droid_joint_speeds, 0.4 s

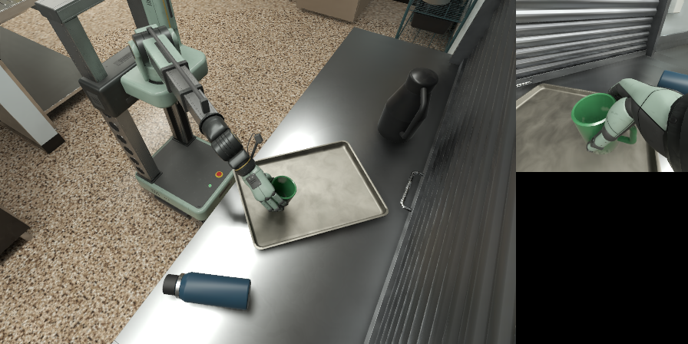R joints 28 92 120 120 24 -48 18, 783 -279 86, 39 43 -81, 74 -68 0, 69, tips 14 -1 126, 21 83 125, 4 84 125, -12 78 121. Torso joints 624. Camera 973 -710 886, -30 48 -82, 86 52 -1

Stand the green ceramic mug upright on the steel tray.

[0.14, -0.14, -0.005, -0.005, 0.70, 0.09, -0.37, 0.43, 0.004, -0.003, 0.000, 0.000, 0.000, 0.000, 0.000, 0.000, 0.000, 0.000, -0.004, 0.000, 0.000]
